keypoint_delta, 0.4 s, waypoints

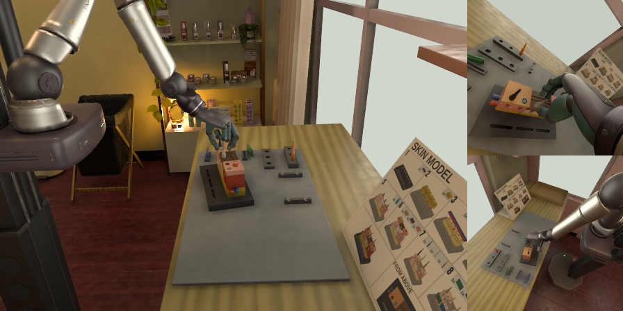R -50 464 1040, 9 100 0, 99 -9 -7, 23, tips 15 28 124, 24 66 125, 6 66 125, -10 41 61, -22 39 56. Base. Camera 615, -2 43 90, 100 4 0

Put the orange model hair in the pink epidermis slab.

R531460515504499498495500504t501503499i500500500m500500500r500499505l501500503 B500500500
